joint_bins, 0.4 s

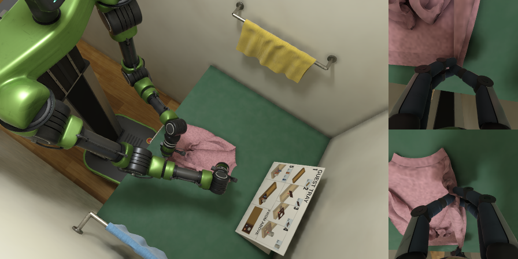R joints -12 34 53 40 -81 98, 654 -32 856, 0 0 -100, 0 -100 0, 0, tips 0 -5 141, 12 7 144, -12 9 145. L joints -30 -4 104 35 -81 118, 388 -28 844, 0 0 -100, -3 -100 0, 0, tips 0 1 140, 12 -2 144, -12 -3 144. Torso joints 678. Base. Camera 537 -327 2170, -6 34 -94, 91 40 9

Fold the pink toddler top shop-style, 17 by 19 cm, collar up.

125 133 111 129 140 122 1 128 128 128 128 128 128 128 128 128 132 126 124 129 134 125 0 128 128 128 128 128 128 128 128 128 128 128 128 128
